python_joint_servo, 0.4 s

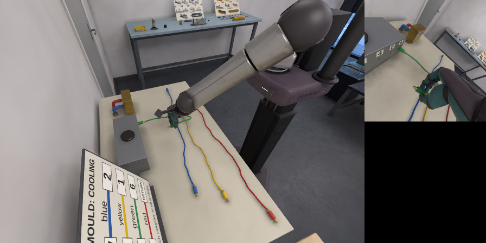R joints -44 68 -44 98 8 35 99, 522 -21 83, 0 0 -100, 6 -100 0, 8, tips 15 33 124, 24 57 126, 6 55 125, -10 43 56, -22 42 51. Torso joints 869. Base. Camera 673 516 648, -24 -67 -70, -94 35 -1
arm.servo_j([-0.775, 1.179, -0.772, 1.704, 0.146, 0.605, 1.723])
arm.gripper.move(0.008)
arm.move_thumb(0.015, 0.033, 0.124)
arm.move_index(0.024, 0.057, 0.126)
arm.move_middle(0.006, 0.055, 0.125)
arm.move_ring(-0.010, 0.043, 0.056)
arm.move_little(-0.022, 0.042, 0.051)
torso.move(0.869)
base.move(0.000, 0.000, 0.000)

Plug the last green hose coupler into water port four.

arm.servo_j([-0.704, 1.224, -0.773, 1.592, 0.186, 0.719, 1.770])
arm.gripper.move(0.000)
arm.move_thumb(0.017, 0.056, 0.116)
arm.move_index(0.022, 0.046, 0.121)
arm.move_middle(0.005, 0.045, 0.120)
arm.move_little(-0.021, 0.041, 0.051)
